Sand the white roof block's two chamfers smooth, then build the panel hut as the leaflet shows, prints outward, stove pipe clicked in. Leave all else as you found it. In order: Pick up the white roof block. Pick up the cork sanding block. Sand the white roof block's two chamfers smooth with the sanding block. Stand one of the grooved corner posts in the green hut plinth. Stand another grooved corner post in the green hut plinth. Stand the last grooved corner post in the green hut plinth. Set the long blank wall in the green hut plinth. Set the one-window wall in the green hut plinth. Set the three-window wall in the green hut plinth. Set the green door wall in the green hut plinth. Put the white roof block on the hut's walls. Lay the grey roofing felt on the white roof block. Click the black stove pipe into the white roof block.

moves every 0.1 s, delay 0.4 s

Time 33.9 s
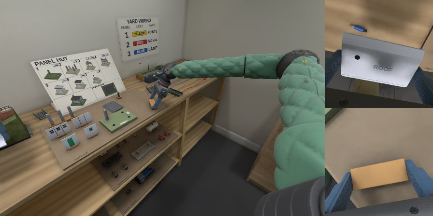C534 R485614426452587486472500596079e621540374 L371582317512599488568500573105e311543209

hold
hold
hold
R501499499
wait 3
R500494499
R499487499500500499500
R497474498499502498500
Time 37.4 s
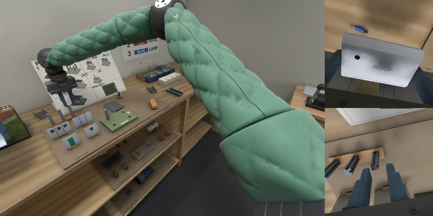C534 R386597398500600500568500574024e505505375 L372582317513599488568500573105e313543210

R501499500
hold
R502499500
R503499501
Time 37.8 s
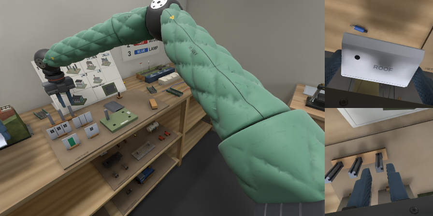C534 R385598398501600500568499573024e504505374 L372582317513599488568500573105e312543210

hold
hold
hold
R502501499
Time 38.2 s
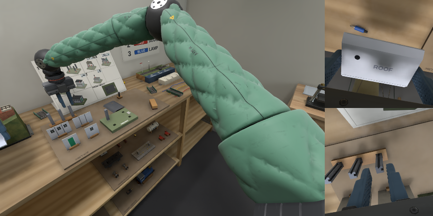C534 R385598398500600500568499573024e505505374 L372582317513599488568500573105e312543210

R502504499
R501508499500501501500
R501511499
R502510499
R502506500
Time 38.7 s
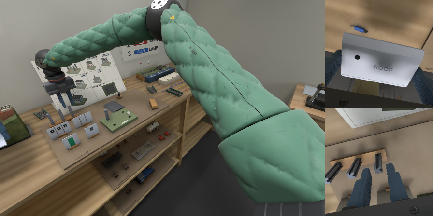C534 R385599398500600500568499573024e505505375 L372582317513599488568500573105e312543210

R501502500
hold
hold
R501498499500500500475
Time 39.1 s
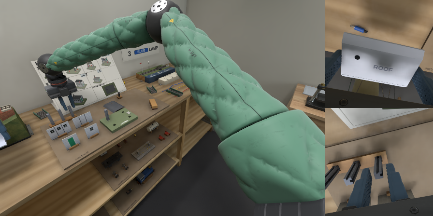C534 R385603398500600500569500573024e505507375 L372582317513599488568500573105e312543210

hold
hold
R502499500
hold
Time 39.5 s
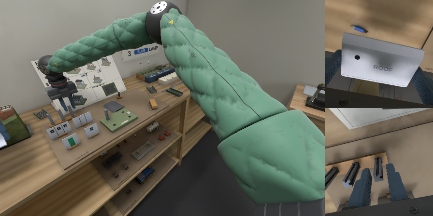C534 R385604398500600500569500573024e504507375 L372582317513599488568500573105e312543210

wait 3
R501495499
R502489499
R506479499500497500500
R512472499500493500500e506494500
